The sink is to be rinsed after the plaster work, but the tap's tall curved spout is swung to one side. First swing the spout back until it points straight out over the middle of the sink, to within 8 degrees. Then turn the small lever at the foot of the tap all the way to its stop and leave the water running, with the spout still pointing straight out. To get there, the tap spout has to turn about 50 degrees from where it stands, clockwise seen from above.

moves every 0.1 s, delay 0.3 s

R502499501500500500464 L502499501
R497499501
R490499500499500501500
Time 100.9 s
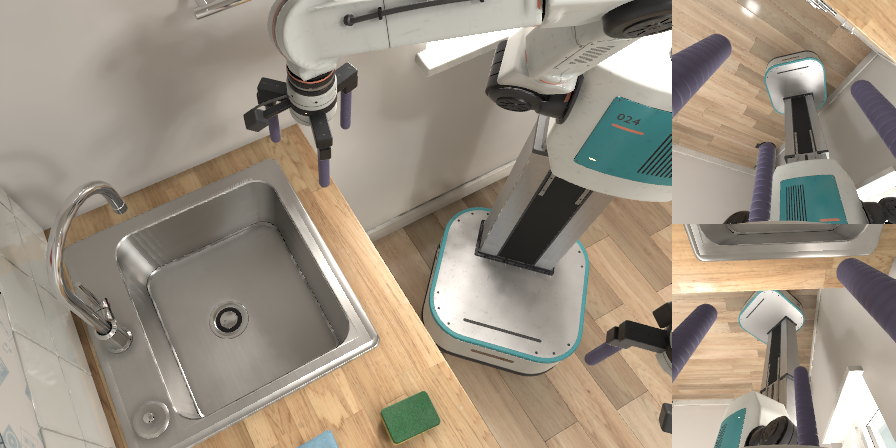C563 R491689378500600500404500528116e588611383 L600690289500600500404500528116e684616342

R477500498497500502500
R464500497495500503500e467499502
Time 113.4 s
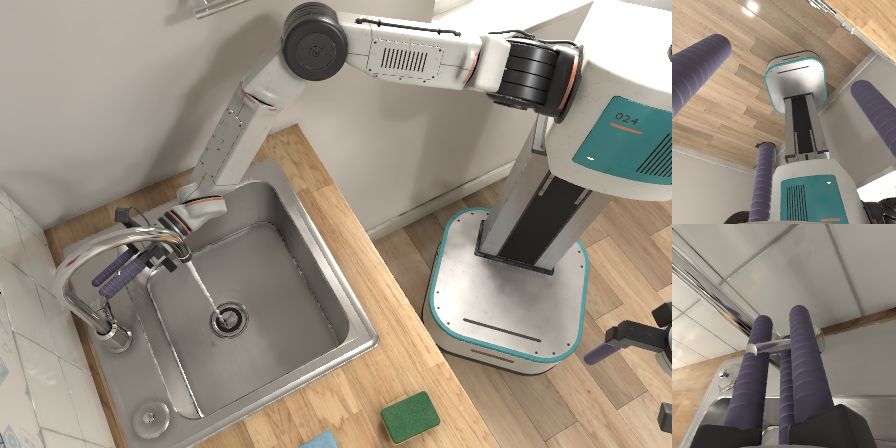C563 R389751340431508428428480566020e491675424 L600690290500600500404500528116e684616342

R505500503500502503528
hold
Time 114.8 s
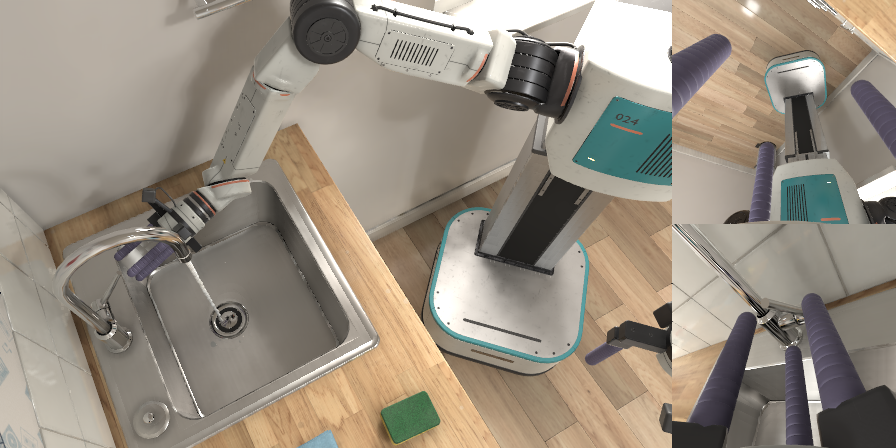C563 R402749351430513430429478567048e497659420 L600690289500600500404500528116e684616342

R537482532508502493540 L502499501
R536481531508501493540e532463485
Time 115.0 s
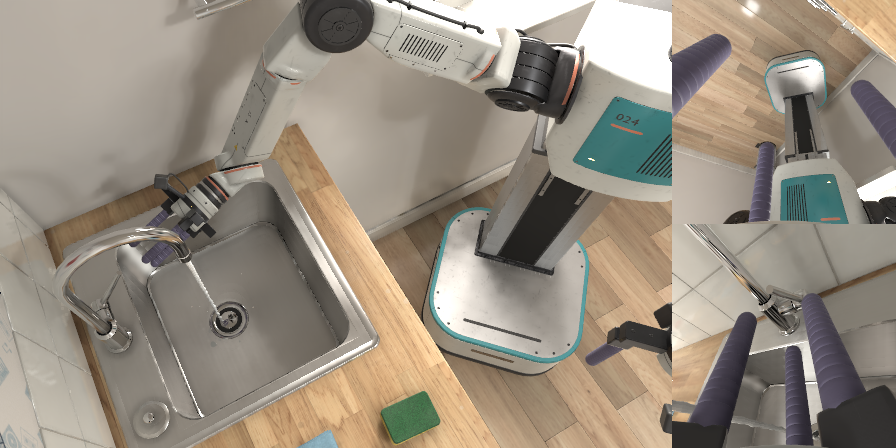C563 R409747358430520431428478566048e501650419 L600690289500600500404500528116e684616342

R534480530506501493540e533469471
R529482525505501494528e530479462
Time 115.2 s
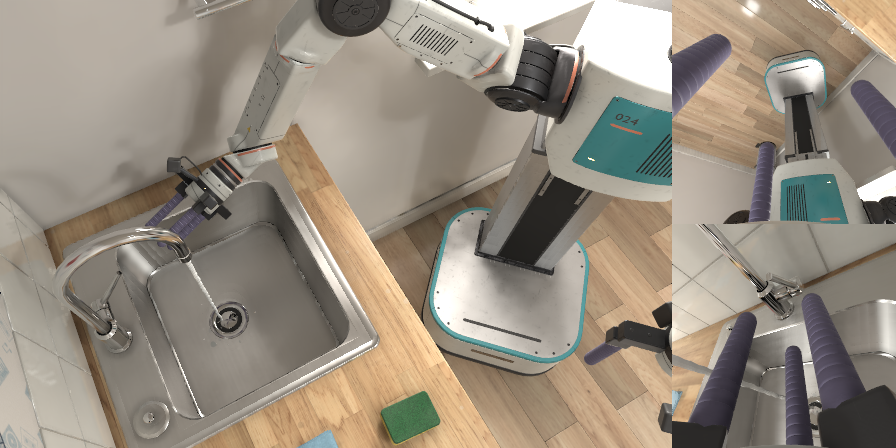C563 R416744365430527434428478566048e507640417 L600690290500600500404500528116e684616342

R520487516e521489467
R512493509502500498500e511497478
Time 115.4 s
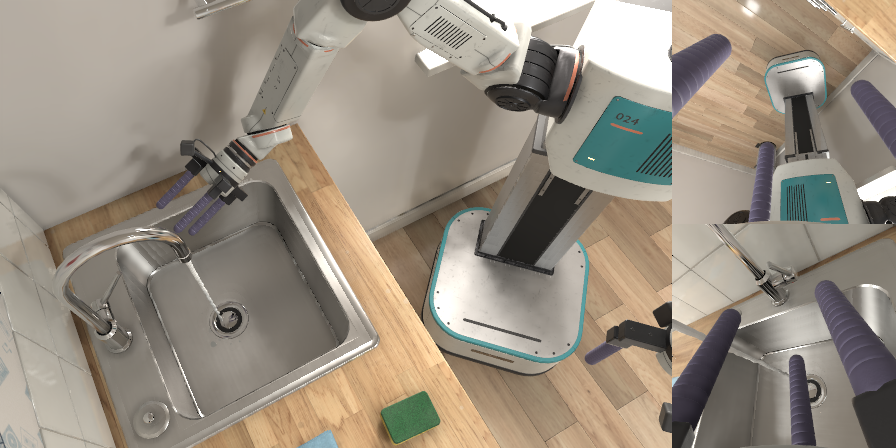C563 R422741371431533436428478566076e515631415 L600690290500600500404500528116e684616342

R505497504e504500489
Re500501496
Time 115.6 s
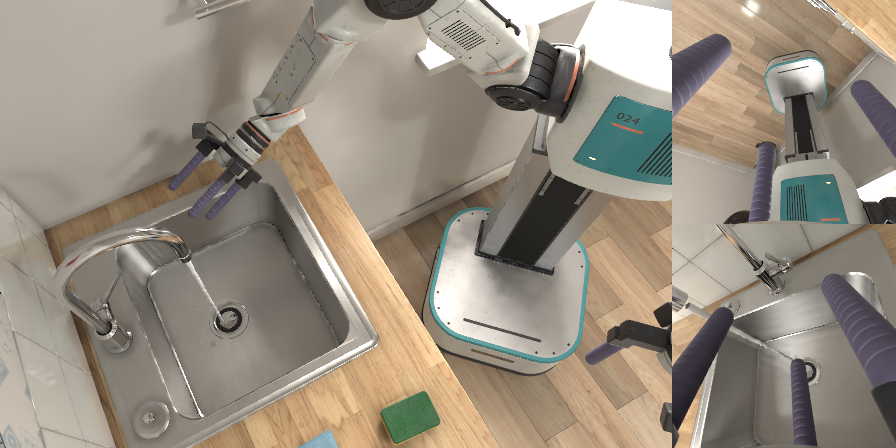C563 R431736378432540438427479566090e522625407 L601690290500600500404500528116e684616342

hold
hold
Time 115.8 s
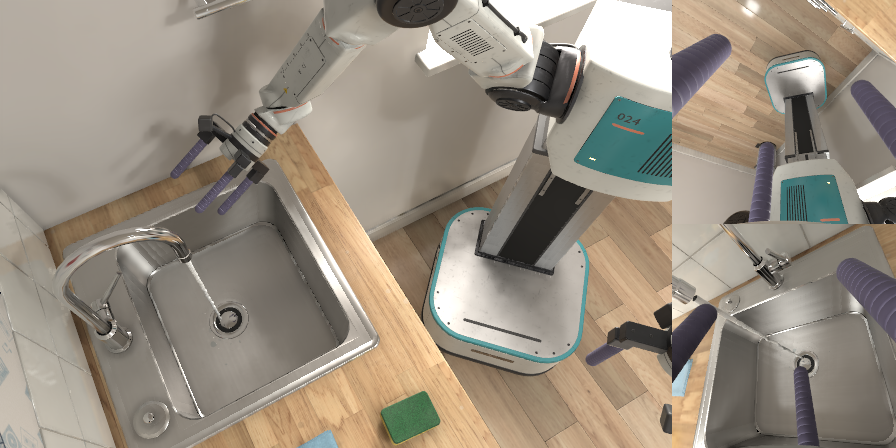C563 R433735380433542439427479565116e525624402 L600690289500600500404500528116e684616341

hold
hold
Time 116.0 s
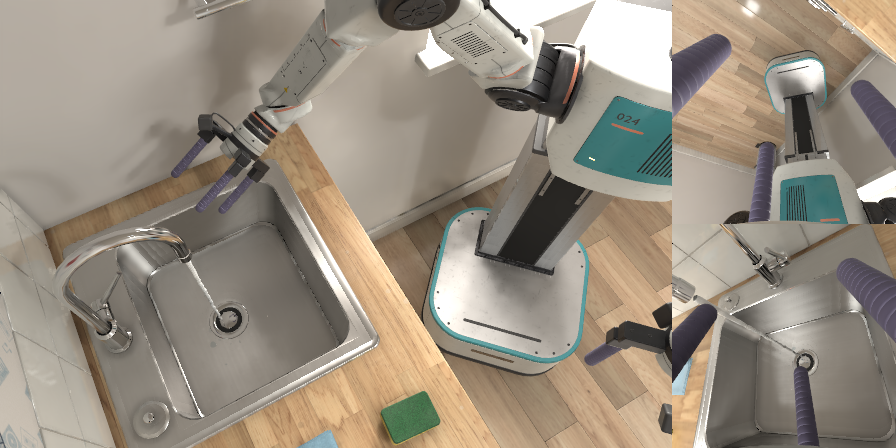C563 R433734380433543439427479565116e526624401 L600690289500600500404500528116e684616342

hold
hold
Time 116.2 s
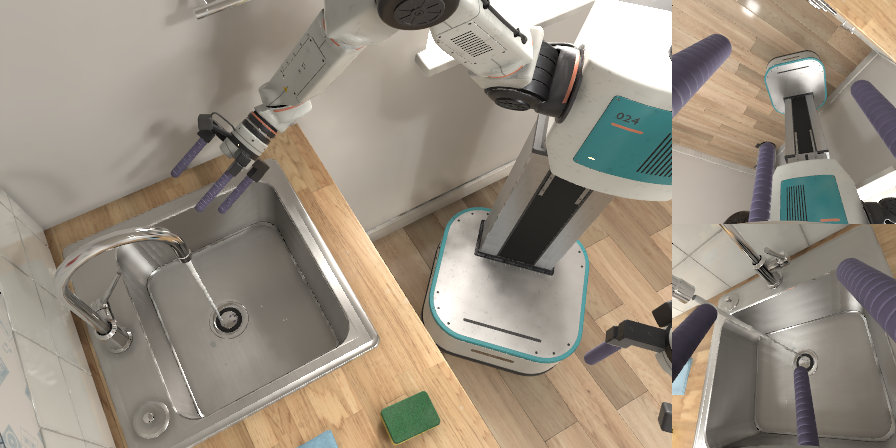C563 R433734380433543439427479565116e526624401 L600690290500600500404500528116e684616342

hold
hold
